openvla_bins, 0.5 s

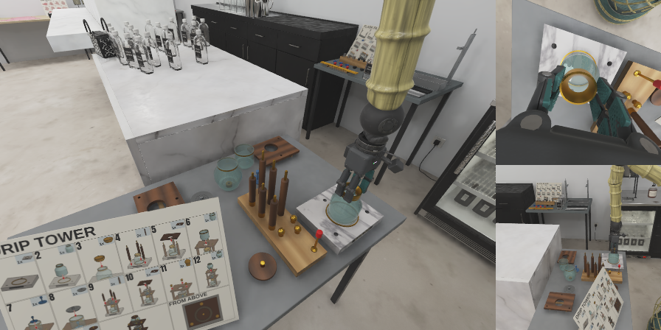R 300 68 660, 1 76 65, -83 36 -42, 54. Camera 1382, 0 -77 -64

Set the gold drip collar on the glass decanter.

128 128 128 128 128 128 164
